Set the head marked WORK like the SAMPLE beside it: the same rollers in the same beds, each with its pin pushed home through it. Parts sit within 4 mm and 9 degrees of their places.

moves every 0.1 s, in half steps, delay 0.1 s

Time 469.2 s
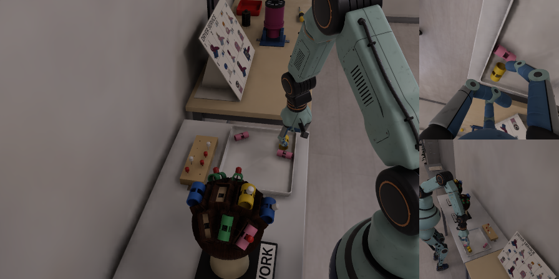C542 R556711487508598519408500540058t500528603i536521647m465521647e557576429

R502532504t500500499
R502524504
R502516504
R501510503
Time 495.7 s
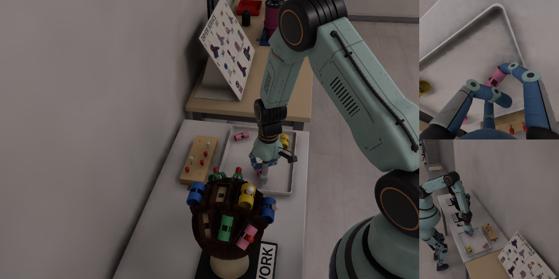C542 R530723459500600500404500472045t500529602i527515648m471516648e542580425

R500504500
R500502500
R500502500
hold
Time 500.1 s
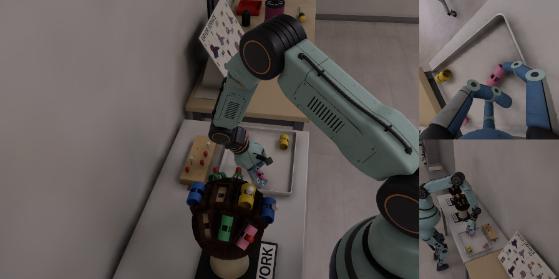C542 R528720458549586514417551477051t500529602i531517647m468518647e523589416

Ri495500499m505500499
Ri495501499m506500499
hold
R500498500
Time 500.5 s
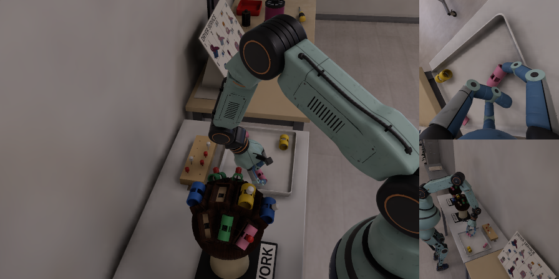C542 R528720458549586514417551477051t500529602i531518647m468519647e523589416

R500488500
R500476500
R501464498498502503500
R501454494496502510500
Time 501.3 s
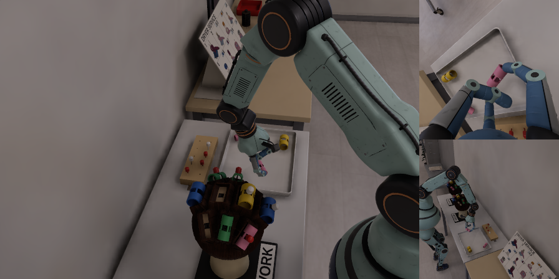C542 R528704453533594504408533478051t500529602i531518647m468519647e534571411

R501460468483510532500
R502462466483510532500
R502464466483510532500
R503466469481508531500
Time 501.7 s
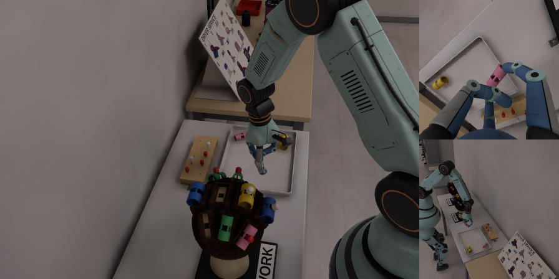C542 R528695444506599489401504483051t500529602i531518647m468519647e544561407

R503468469481508531500
R503470469481510531500
R503470469481510531500
R502472466480510532500
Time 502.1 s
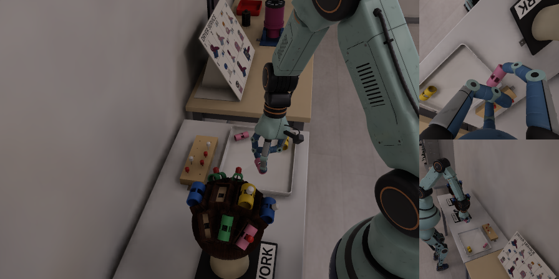C542 R528689438484596478402482490051t500529602i531518647m468519647e553555405

R501472468481508531500
R501472468481508531500
R501472468481508531500
R501472468481508531500
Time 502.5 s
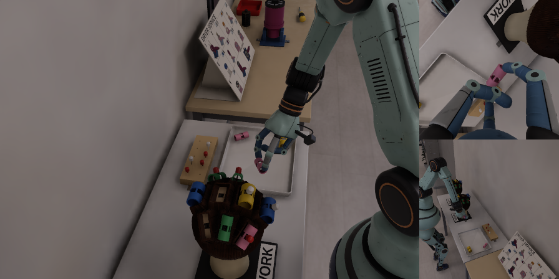C542 R527682430461586467409459501051t500529602i531518647m468519647e560553406

R501474468478508531500
R502474466479508530500
R500474465479508530500
R500474462478508531500
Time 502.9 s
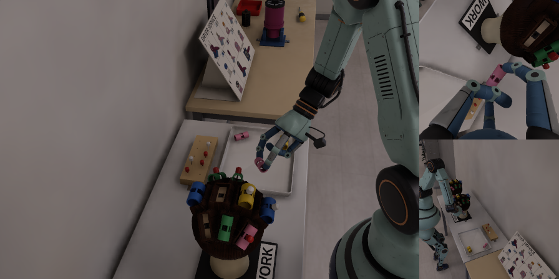C542 R527675423441569458421440514051t500529602i531518647m468519647e565554409

R501474461477508530500
R499472460478506529500
R497474458479506530500
R496476457480506528500
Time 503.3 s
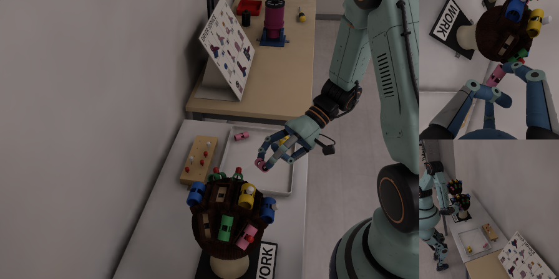C542 R526668412423544453439427531051t500529602i531518647m468519647e569557414

R495478459483504524500
R494482464485504521500
R491490469487504518500
R489496472489502514500
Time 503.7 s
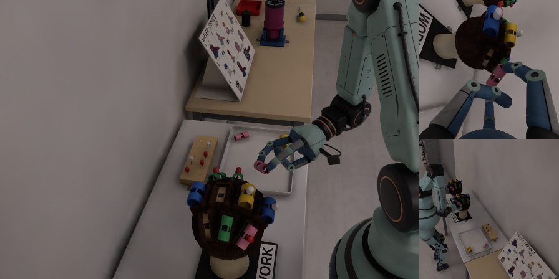C542 R524664405417528452451422540051t500529602i531518647m468519647e570561419

R490502482
R492506490
R496506495499500502500
hold
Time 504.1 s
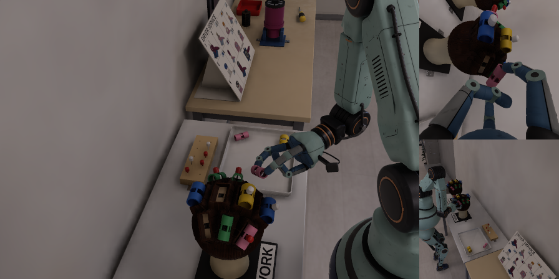C542 R522665402416523451454422542051t500529602i531518647m468519647e569564421

hold
hold
hold
R499508497501498498500
R500516493502496497500
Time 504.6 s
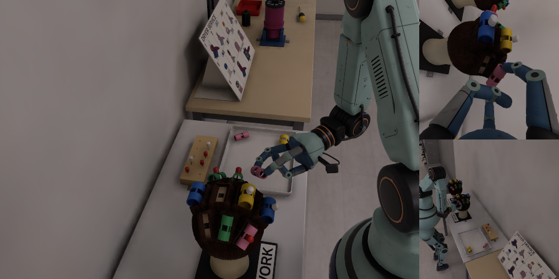C542 R522666402416524451453422541051t500529602i531518647m468519647e568564422

R502518489
R505518489500498496500
R501514491
R494510491501498498500
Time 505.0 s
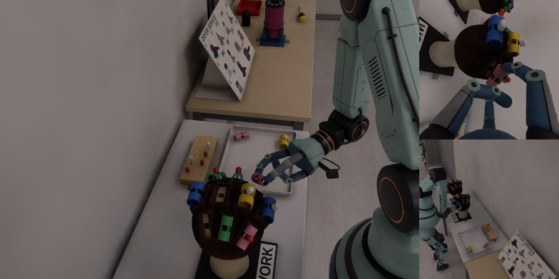C542 R522670400418526450451423540051t500529602i531518647m468519647e568566423

R493508493
R493506496
R496504500
R496504502
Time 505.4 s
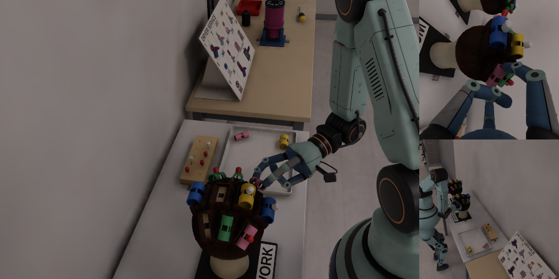C542 R521671399418526449451423540051t500529602i531518647m469519647e566567424

hold
hold
hold
R499500497506506499500
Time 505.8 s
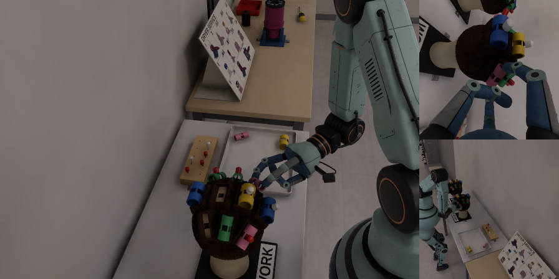C542 R521671399418527450451422539051t500529602i531518647m469519647e566567424

R499500494511512497500
R497500493511510497500
R496502495
R498504496503502499500
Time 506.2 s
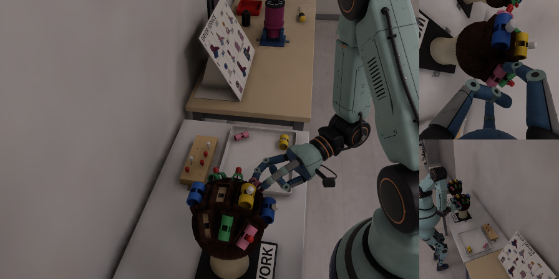C542 R520671398416531456452421538051t500529602i531518647m469519647e566565422

R498502496
hold
R498500499
hold
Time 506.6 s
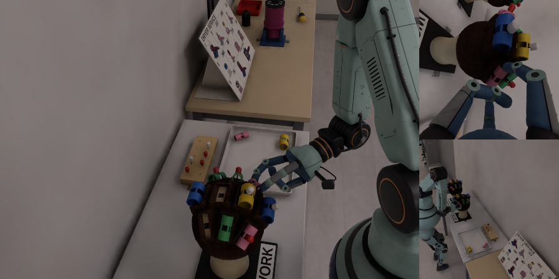C542 R520672398415531457452421537051t500529602i531519647m469519647e566565422

hold
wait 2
R499498502503498495500
R499498502504496490500
R499498502503494488500
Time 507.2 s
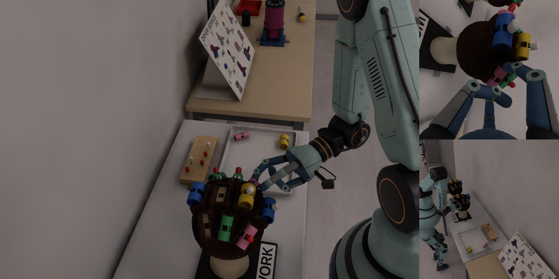C542 R520671398417535456449422535051t500529602i531519647m469519647e565563419

R499496502503494488500
R499498502
R500500500501498498500
hold
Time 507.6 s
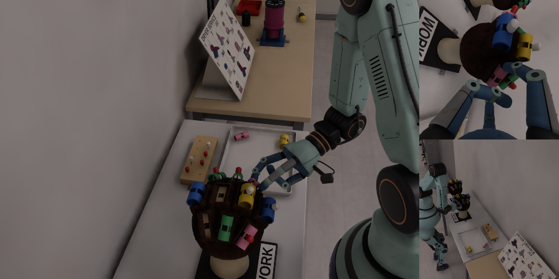C542 R520671398420540454443424533051t500529602i531518647m469519647e564560416

hold
hold
hold
hold
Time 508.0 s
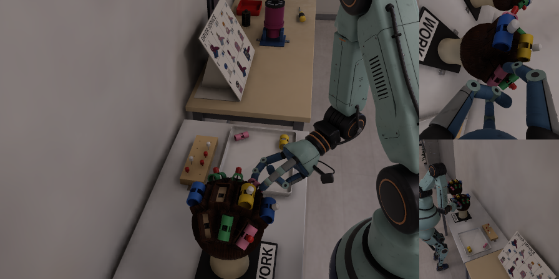C542 R520671398421540454443424532051t500529602i531518647m469519647e564560416

Ri504502500m496502500
hold
Ri504502500m496502500
hold
Rm499500500
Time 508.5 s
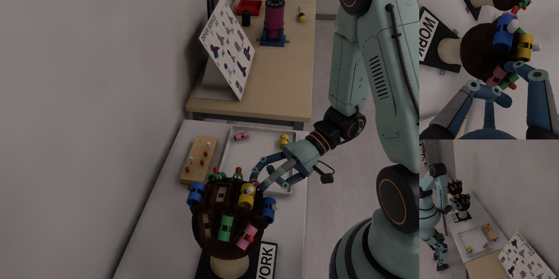C542 R520671398421540454443424532057t500529602i535520647m465521647e564560416

hold
hold
hold
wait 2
R507494507
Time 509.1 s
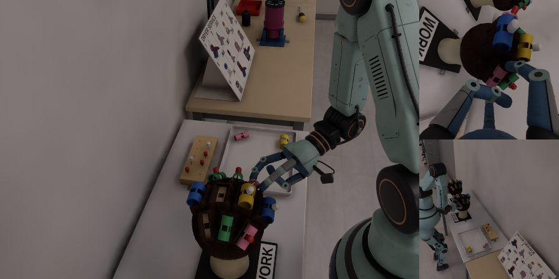C542 R520671398421540454443424532058t500529602i536521647m465521647e564560416

R517486515
R527480528502500497500
R535480543504500490500
R538490561506500483500
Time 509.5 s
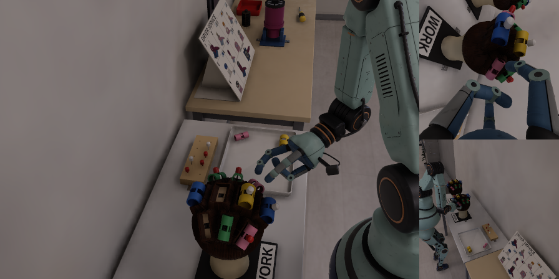C542 R527667406423544455440426531058t500529602i536521647m465521647e569556412

R538502580509502477500
R535512592511502474500
R533520598513502471500
R531524599516504470500
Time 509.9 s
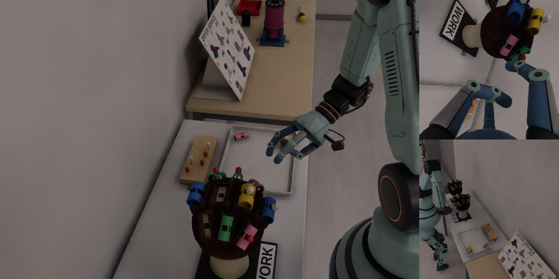C542 R535671427433563461426438526058t500529602i536521647m465521647e572554410

R528528595517504468500
R526530596517504466500
R524532595517504466500
R525536597517504466500
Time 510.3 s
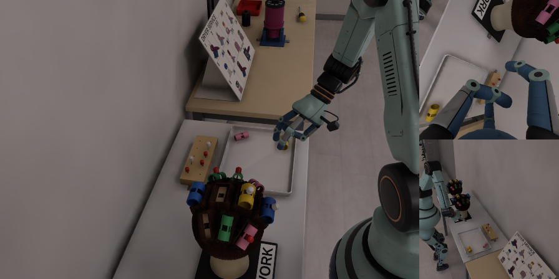C542 R541677445448580469415453522058t500529602i536521647m465521647e571556413

R524536595518504467500
R522538594519504465500
R522540594519504465500
R521542595518504467500
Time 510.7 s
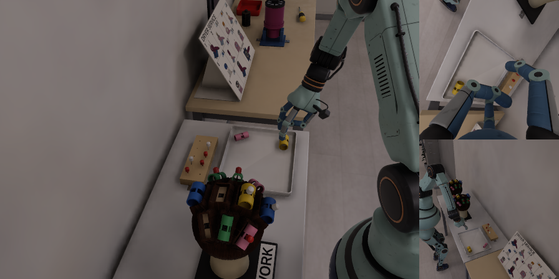C542 R548687469472595483405476519058t500529602i536521647m465521647e568562419

R522546594519506469500
R520548590518506471500
R519548584516504474500
R515548571514502478500
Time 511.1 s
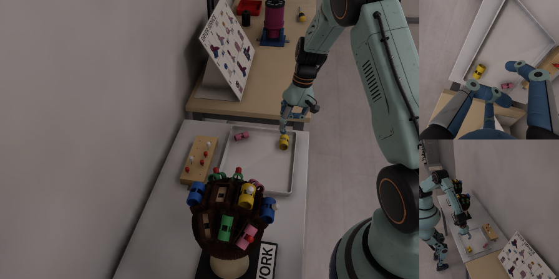C542 R553697489492600495402493521058t500529602i536521647m465521647e564573428

R512546557512502481500
R507546535507502488500
R503544518505500491500
R501534506
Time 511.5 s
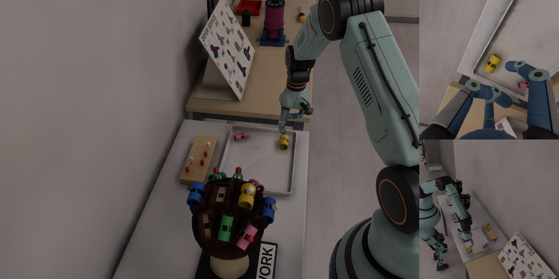C542 R555706496500600499402500521058t500529602i536521647m465521647e562582434

R500522500
hold
hold
R500500500
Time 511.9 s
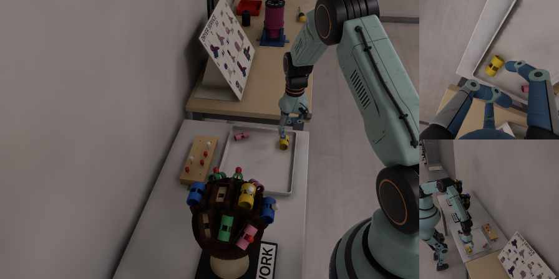C542 R555709496500600500402500521058t500529602i536521647m465521647e561583435

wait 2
R500512500
R500524500
R499534502500502500500
R499538502
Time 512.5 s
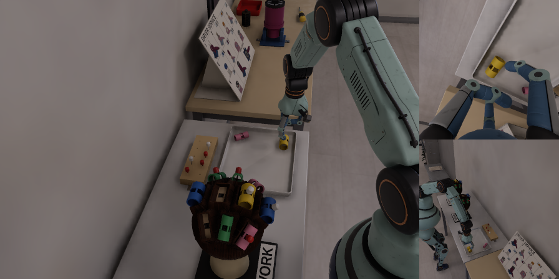C542 R555712496500600500402500521058t500529602i536521647m465521647e561587437

R501532503
R502526501
R500518500
R498512499
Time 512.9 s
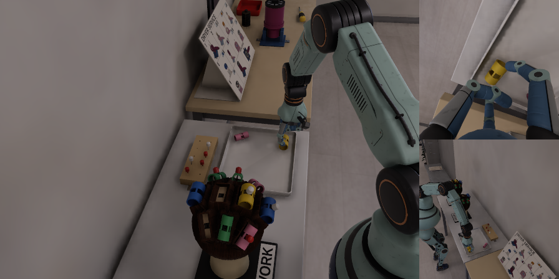C542 R555719496500600500402500522058t500529602i536521647m465521647e561591439

R500506500
hold
hold
hold
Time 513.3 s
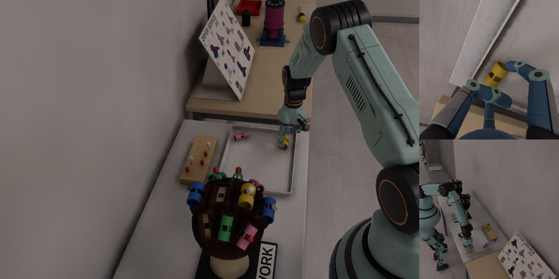C542 R555720496500600500402500522058t500529602i536521647m465521647e561591439

Ri496498500m504498500
hold
Ri496498500m504498500
Ri498498500m502498500
Ri498498500
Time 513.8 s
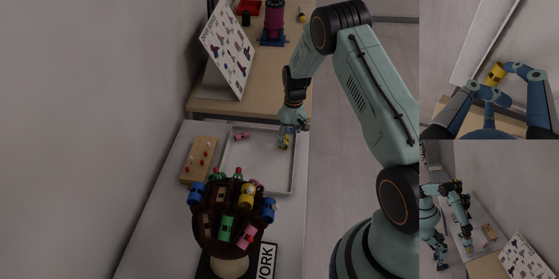C542 R555720496500600500402500522053t500529602i532519647m468519647e561591439

Ri497498500m503498500
Ri496498500
Ri495499499m504498499
Ri495500499m505499499
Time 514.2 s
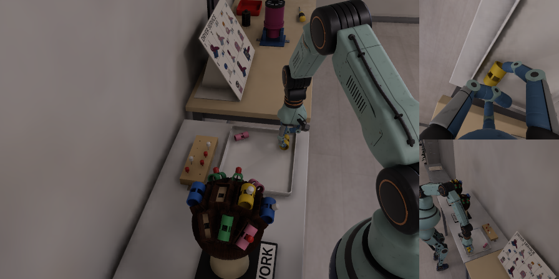C542 R555720496500600500402500522051t500529602i531517647m468517647e561591439

Ri495501499m505500499
hold
hold
R500488500
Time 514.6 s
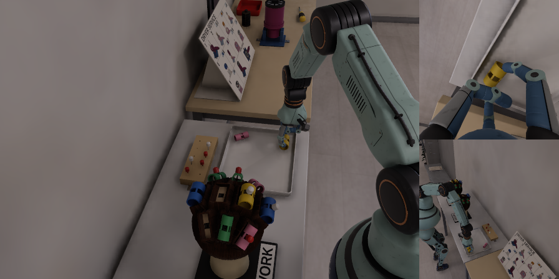C542 R555720496500600500402500522051t500529602i531518647m469517647e561591439

R498474499
R496458495
R491446492
R472434480502500501500
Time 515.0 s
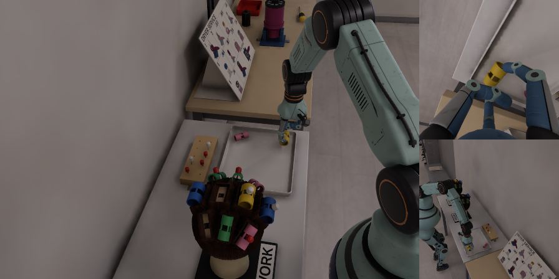C542 R553709495500600500402500522051t500529602i531518647m469517647e561585435

R455428465501500503500
R444430454501500503500
R438434448502500501500
R437440442503500502500
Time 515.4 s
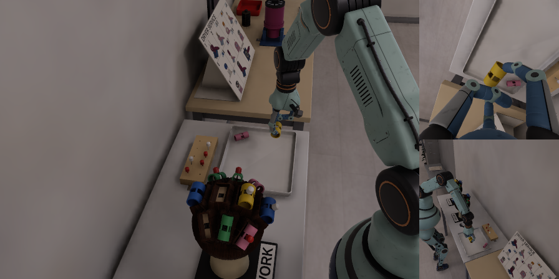C542 R540694485499600503402498522051t500529602i531518647m469517647e556571424

R439442439502500504500
R438442436
R438444433501500503500
R440446430502500504500
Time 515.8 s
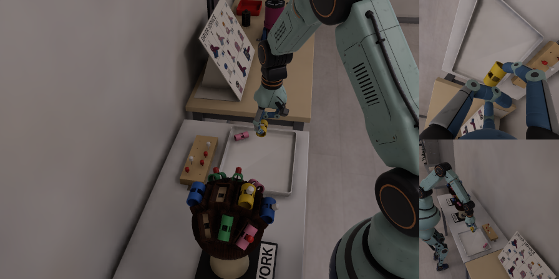C542 R526682470497600505402496522051t500529602i531518647m469517647e552559410

R444448428502500504500
R447450425501500503500
R448450424501500503500
R450450422502500504500
